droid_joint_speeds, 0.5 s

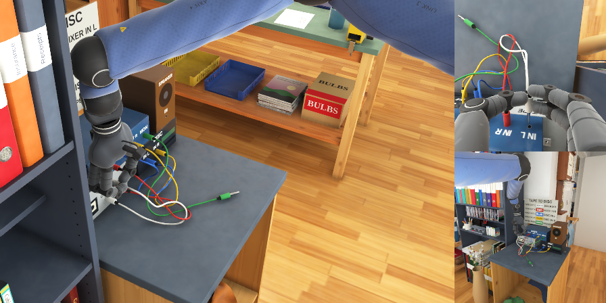R joints 102 16 -121 72 -73 13 59, 932 -153 122, 2 -15 -99, 8 99 -15, 1, tips 0 -15 160, 15 5 161, -15 13 161. Torso joints 720. Base. Camera 370 527 873, 32 -74 -60, -89 -44 7

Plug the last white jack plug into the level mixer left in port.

[-0.01, 0.01, 0.01, -0.07, 0.01, 0.11, -0.15, 1.00, 0.000, 0.000, 0.000, 0.000, 0.000, 0.000, 0.000, 0.000, 0.000, 0.000, 0.000, 0.000, 0.000]
